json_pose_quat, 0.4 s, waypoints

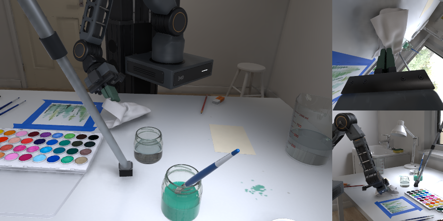R 185 -388 57, 79 -8 -61, 56 50 66, 2. Camera 759 -800 358, -59 68 -43, 74 67 5
{"arm": {"position": [0.185, -0.388, 0.057], "rotation": [0.399, 0.463, 0.769, 0.188], "gripper": 0.002}}

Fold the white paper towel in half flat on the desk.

{"arm": {"position": [0.187, -0.388, 0.061], "rotation": [0.408, 0.458, 0.772, 0.168], "gripper": 0.003}}
